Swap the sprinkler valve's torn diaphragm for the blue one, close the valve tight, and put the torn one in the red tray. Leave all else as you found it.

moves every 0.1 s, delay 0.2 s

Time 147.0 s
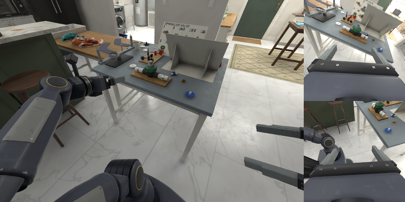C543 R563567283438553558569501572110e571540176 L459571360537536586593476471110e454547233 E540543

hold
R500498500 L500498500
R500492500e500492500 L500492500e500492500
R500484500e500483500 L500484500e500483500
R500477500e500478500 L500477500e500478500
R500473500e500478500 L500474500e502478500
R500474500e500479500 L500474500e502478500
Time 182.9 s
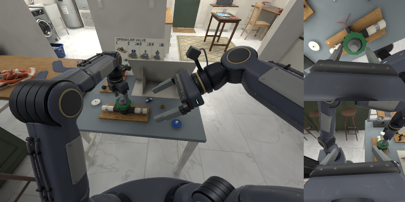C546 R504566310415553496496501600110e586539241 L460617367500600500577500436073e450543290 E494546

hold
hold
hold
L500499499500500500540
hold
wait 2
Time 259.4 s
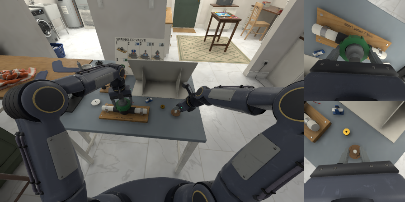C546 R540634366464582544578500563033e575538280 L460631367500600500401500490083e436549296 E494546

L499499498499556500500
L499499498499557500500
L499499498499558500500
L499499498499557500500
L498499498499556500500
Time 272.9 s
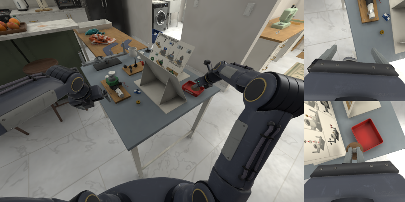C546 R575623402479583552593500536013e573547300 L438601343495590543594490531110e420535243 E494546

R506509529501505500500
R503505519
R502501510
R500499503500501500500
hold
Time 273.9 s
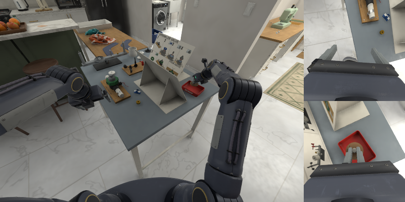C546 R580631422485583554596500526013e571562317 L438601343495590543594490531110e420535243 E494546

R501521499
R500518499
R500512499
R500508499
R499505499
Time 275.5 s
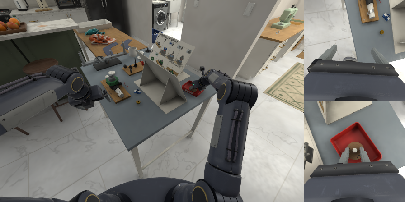C546 R581644423485582555596500526033e573566320 L438601343495590543594490531110e420535243 E494546

R500468497
R499459493500500500540
R496456480500500500540
R493459468500500500540
R493464462500500500540
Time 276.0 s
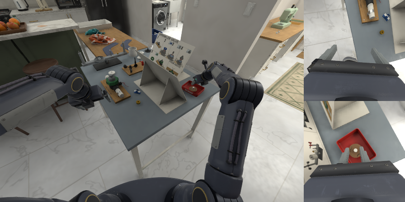C546 R581630421485582555596500526033e571562316 L438601343495590543594490531110e420535243 E494546

R494471465499500500540
R495479472499499500540
R496487481500499500540
R498494491500500500537
hold
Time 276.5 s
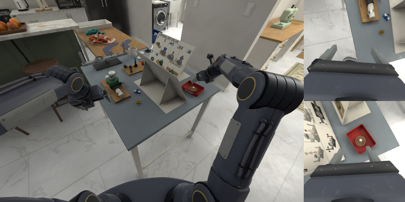C546 R578615404485583554596500527080e570546300 L438601343495590543594490531110e420535243 E494546

hold
R500499499
hold
hold
hold
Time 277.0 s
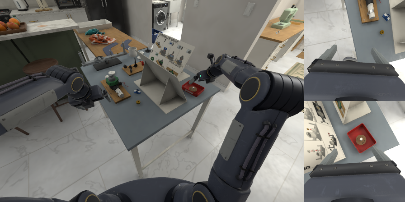C546 R577614403485583554596500527110e570545297 L438601343495590543594490531110e420535243 E494546

hold
hold
hold
hold
hold
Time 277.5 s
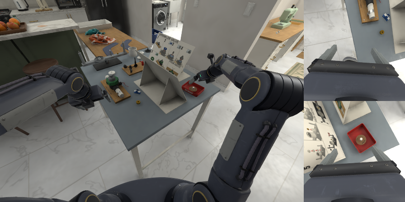C546 R577614403485583554596500527110e570545297 L438601343495590543594490531110e420535243 E494546

done
